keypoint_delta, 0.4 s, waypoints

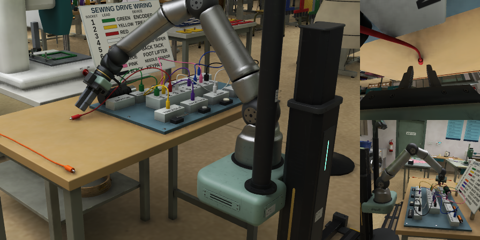R -338 495 1484, -56 73 -39, 57 0 -82, 31. Base. Camera 539, 0 34 94, 100 -1 0

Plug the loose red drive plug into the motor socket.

R490528489495497498494496498 B500500500
